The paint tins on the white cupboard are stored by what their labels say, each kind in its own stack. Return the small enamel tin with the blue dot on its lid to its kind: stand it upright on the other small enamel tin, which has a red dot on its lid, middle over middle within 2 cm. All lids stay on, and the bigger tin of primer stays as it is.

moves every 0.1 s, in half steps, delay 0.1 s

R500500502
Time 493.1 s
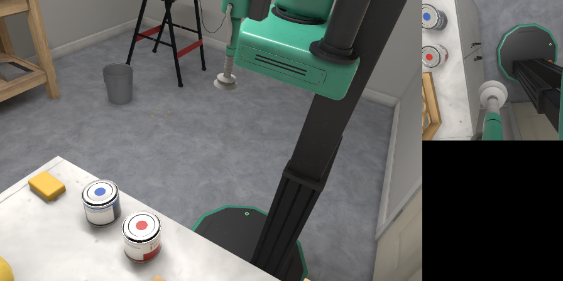C540 R515570375500600501548499588040e549450426

R492502501
R482504498
R463512490
R442520482
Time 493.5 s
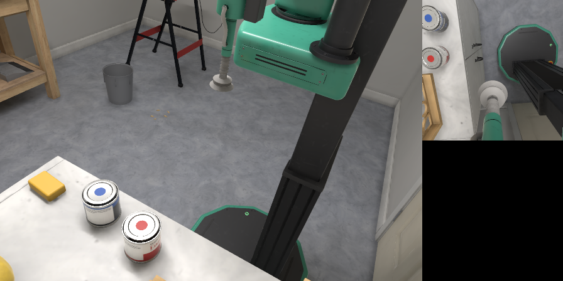C540 R511572374501600501548499588040e546452423

R425526477
R415528474
R413528472
R413528472498500502500
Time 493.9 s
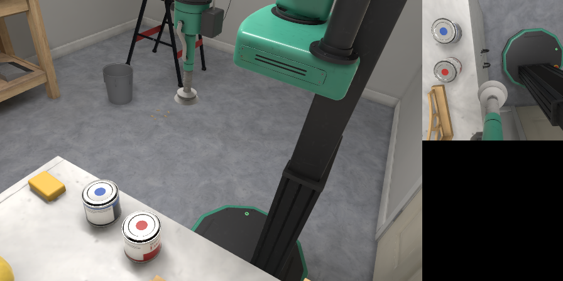C540 R491579367501600501548498588040e534458413

R413532474
R415534474
R417540472
R419544474
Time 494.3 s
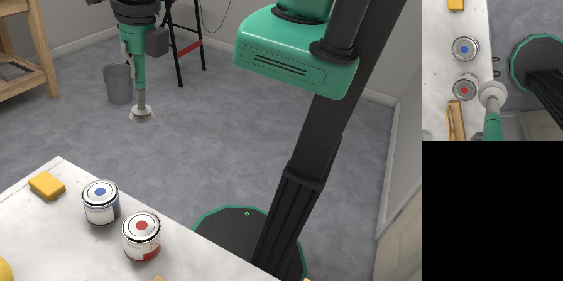C540 R472587361502600501548498588040e520469404

R425554477
R432562478
R448566483
R465564489
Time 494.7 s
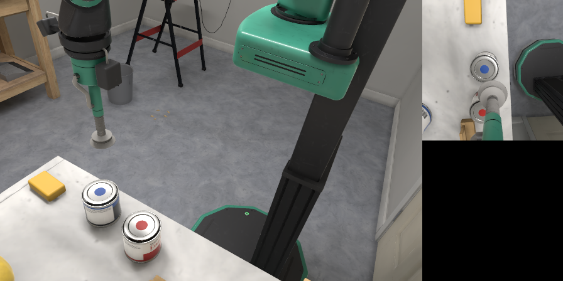C540 R458601356501600501548498588040e508484398

R482554496
R494536499
R500518500
R502506502498500502500
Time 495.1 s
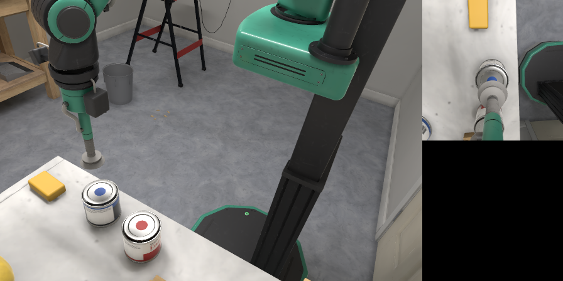C540 R456608356501600501548499588040e505490396

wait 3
R502498502
hold
R504496504
hold
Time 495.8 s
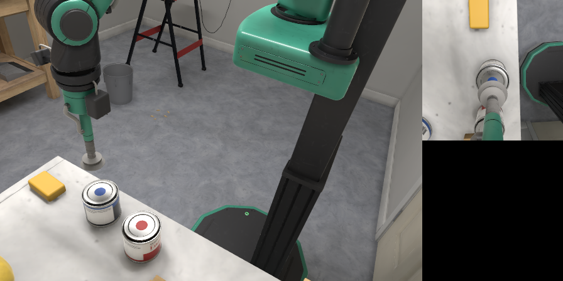C540 R456608355500600500548500588040e505490396

hold
hold
R502510500
R504524500
